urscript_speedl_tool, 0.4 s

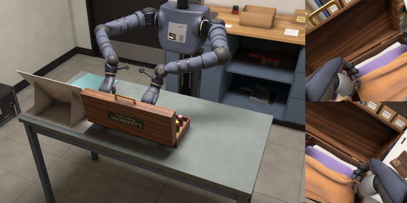R -232 986 1479, 16 98 -7, -43 1 -90, 2, tips 16 40 122, 24 57 124, 7 58 124, -10 43 56, -22 42 51. L -55 986 1396, -16 98 8, 43 0 90, 1, tips 16 -41 122, 23 -58 124, 6 -57 124, -10 -43 56, -22 -42 51. Base. Camera 1885, -1 56 83, 100 1 0

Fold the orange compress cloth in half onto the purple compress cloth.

speedl(in_tool([-0.007, 0.057, 0.040, 0.00, 0.00, 0.00]), a=5) # right
rq_move(255) # right
set_thumb([0.000, 0.000, 0.000]) # right
set_index([0.000, 0.000, 0.000]) # right
set_middle([0.000, 0.000, 0.000]) # right
set_ring([0.000, 0.000, 0.000]) # right
set_little([0.000, 0.000, 0.000]) # right
speedl(in_tool([-0.007, -0.060, 0.040, 0.00, 0.00, 0.00]), a=5) # left
rq_move(255) # left
set_thumb([0.000, 0.000, 0.000]) # left
set_index([0.000, 0.000, 0.000]) # left
set_middle([0.000, 0.000, 0.000]) # left
set_ring([0.000, 0.000, 0.000]) # left
set_little([0.000, 0.000, 0.000]) # left
set_base([0.000, 0.000, 0.000])
